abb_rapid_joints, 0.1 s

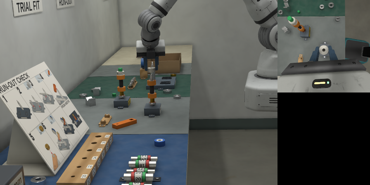R joints -24 28 110 -38 53 -55, 544 93 195, 14 -48 -87, -96 -26 -1, 31. Torso joints 515. Camera 87 1788 514, 28 -93 -23, -96 -28 -5
MoveAbsJ [-23.8,28.1,110.3,-38.3,53.0,-54.7], vmax, fine, tool0;
g_MoveTo 30.7;
Set_torso [514.8];

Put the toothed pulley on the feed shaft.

MoveAbsJ [-23.9,28.4,110.2,-38.4,52.8,-54.4], vmax, fine, tool0;
g_MoveTo 0.0;
